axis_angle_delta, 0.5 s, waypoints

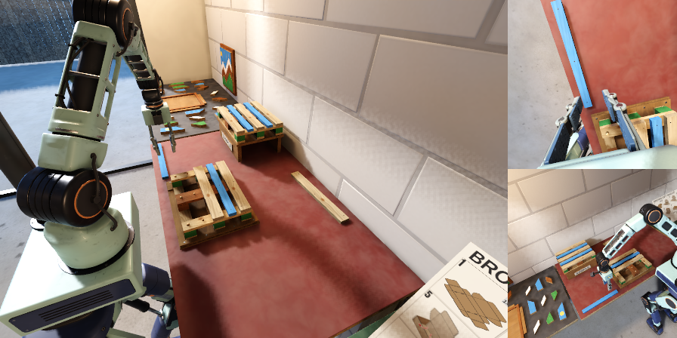R 216 495 110, 0 -1 -100, 100 0 0, 48. Base. Camera 219 -451 630, 31 75 -59, 92 -39 -1

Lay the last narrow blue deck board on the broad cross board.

position: -2.8 6.9 -3.4; rotation: 0.94 -0.30 0.16 0.5
base: 0.0 0.0 0.0
